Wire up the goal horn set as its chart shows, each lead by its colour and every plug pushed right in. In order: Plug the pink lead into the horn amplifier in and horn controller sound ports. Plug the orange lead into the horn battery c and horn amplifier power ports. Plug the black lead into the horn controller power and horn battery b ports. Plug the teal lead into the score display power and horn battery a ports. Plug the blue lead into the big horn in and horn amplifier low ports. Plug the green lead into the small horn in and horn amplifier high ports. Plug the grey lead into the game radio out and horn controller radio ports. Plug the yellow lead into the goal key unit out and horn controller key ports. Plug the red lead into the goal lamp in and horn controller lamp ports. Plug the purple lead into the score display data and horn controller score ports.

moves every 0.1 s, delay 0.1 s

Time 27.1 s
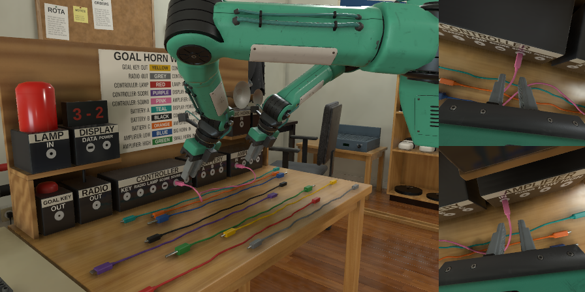C511 R528570563466586538575500566023e617481585 L477569506460587530560500580023e491479408

R520498493500519500500 L508498479499481500500
R517499497500520500500 L501498483500480501500
R515500501500521500500 L497499485500480501500
R514499505500520499500 L493499485500480500500
R512499508500520499500 L491499486500480500500
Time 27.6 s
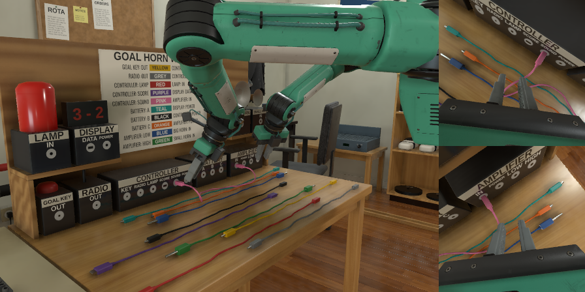C511 R537570561481586547593501537023e615481584 L478569496452587515529500596023e491480406

R512499510500520500500 L490498486500480501500
R512500510500520500500 L490498487499480501500
R511500510500520500500 L491498487499480500500e500500508
R511502509500520500500 L491499487500480500500e500500507
R511503509500519500500 L491500487500480501500
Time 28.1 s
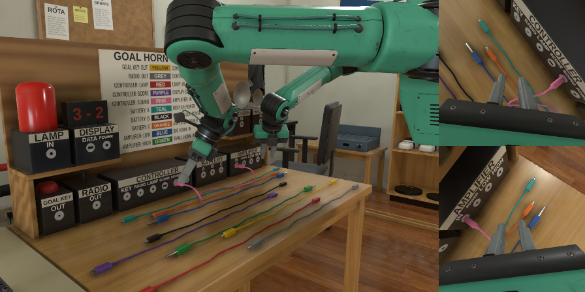C511 R542570566499586550600500501023e614483583 L472569489451587496493500600023e491481407

R510504508500519500500 L491502486500480501500
R510505508500520500500 L492503487500480501500
R510506507500520500500 L491505487500480501500
R510506508500520500500 L492506489500480501500
R509506509500520500500 L492507489500480501500
